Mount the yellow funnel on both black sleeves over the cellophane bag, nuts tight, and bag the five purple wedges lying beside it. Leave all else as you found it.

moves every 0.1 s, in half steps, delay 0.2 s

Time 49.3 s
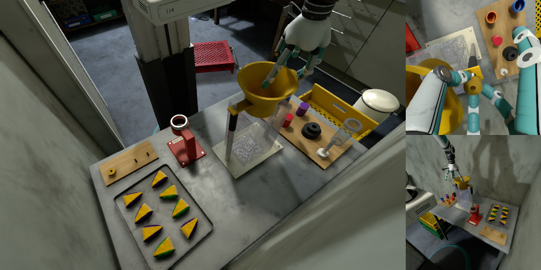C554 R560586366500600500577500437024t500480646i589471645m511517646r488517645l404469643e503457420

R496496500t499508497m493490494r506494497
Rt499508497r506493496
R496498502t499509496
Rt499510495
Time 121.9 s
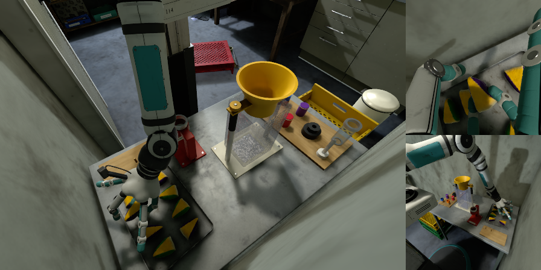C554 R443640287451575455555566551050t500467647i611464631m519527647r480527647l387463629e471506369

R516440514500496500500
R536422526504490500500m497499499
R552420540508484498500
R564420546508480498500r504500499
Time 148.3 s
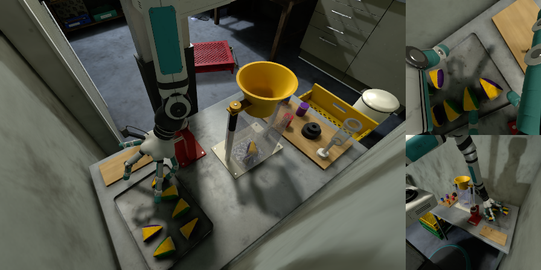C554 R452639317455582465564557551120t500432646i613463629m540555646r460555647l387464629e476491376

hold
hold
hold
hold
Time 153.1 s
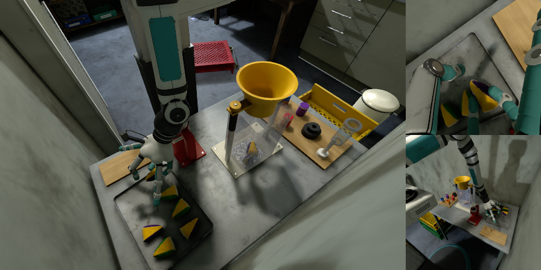C554 R451641316455582464564558551051t500467647i613463629m520527646r480527646l387463629e475494374

R532420518502486498500
R548416526504480500500r502499500
R560414530506476500500
R566416530506472500500
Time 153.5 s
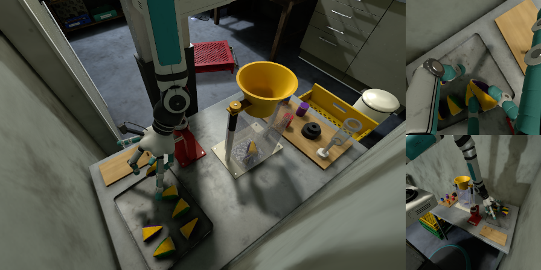C554 R454630318457582463562557554050t500467647i613463629m519527647r480527646l387463629e476484380

R566418532504470500500
R566420532504470500500
R566420532504470500500
R568420534502472502500
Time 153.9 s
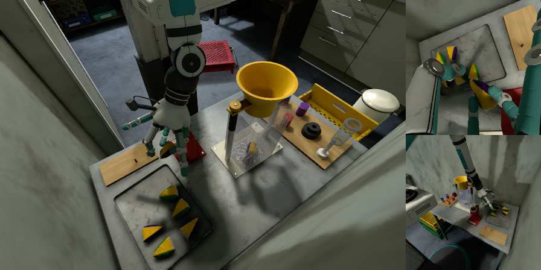C554 R469612324465584458549555568050t500467647i613463629m519527647r481527647l387463629e481468393

R566420534500472502500
R566422534500470500500
R566422534500470500500
R568422534498472500500r501499499
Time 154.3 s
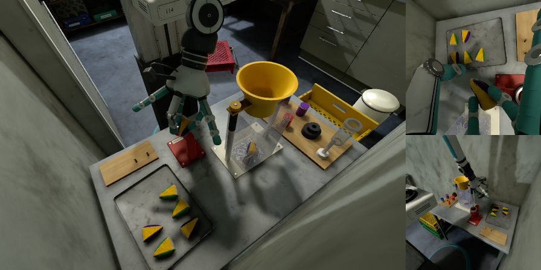C554 R484595331474584452532555577050t500467647i613463629m519527647r481527647l387463629e482455411

R568424532496474500500
R570426532496474500500
R572430534494474500500m499500500
R578436534494476498500r501500500
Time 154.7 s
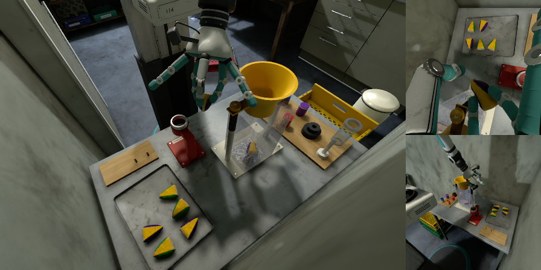C554 R499578338484583446515556581050t500467647i613463629m519527647r481526646l387463629e480447428

R586454534496478496500
R592474534496482496500r501501500
R594496530496484494500
R590512526496486494500
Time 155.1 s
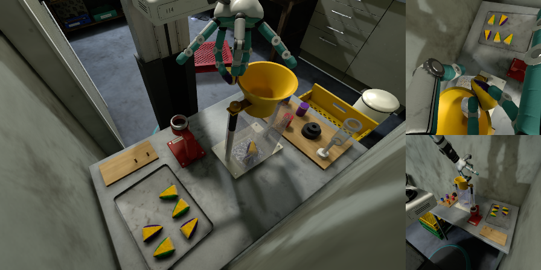C554 R520564346497580440499560580050t500467647i613463629m520527647r480526646l387463629e478443442

R570528514498490496500
R544538504500492498500
R520546494r502500500
R504546490
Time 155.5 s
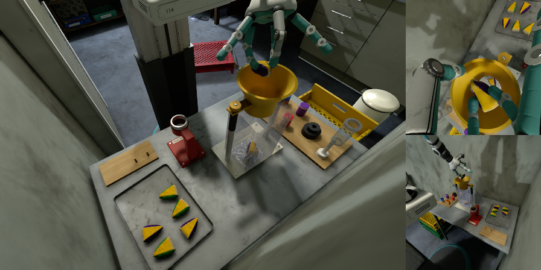C554 R538568350504579438494562578051t500467647i613463629m520527647r480527646l387463629e485446437

R496528494500498498500
Rm498500499
R496498502
hold
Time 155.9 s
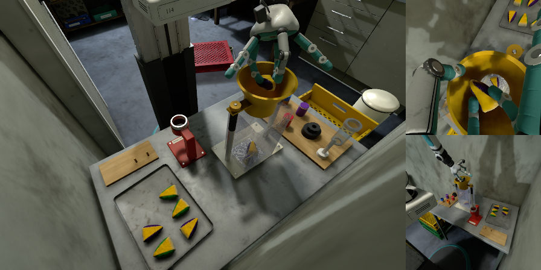C554 R540576349505579439492562578051t500467647i613463629m520527647r481527647l387463629e490448433

hold
hold
Rm499500500
hold
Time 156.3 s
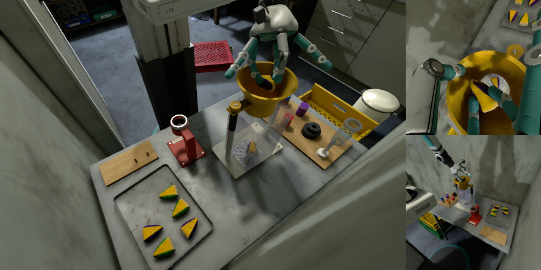C554 R540576349506579439492562578051t500467647i613463629m519527646r481527647l387463629e490448432

Rr502499500
hold
hold
hold
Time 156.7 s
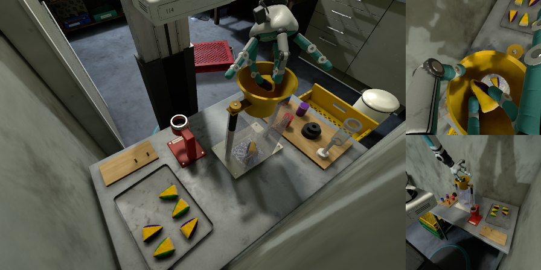C554 R540576349506579439492562578051t500467647i613463629m519527646r481527647l387463629e490448432

Rm499499500r501499499
hold
hold
hold
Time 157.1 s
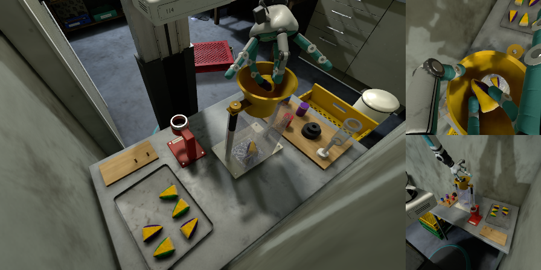C554 R540576349506579439492562578050t500467647i613463629m520527647r481527647l387463629e490448432

Rr501500500
hold
hold
Rr501500500
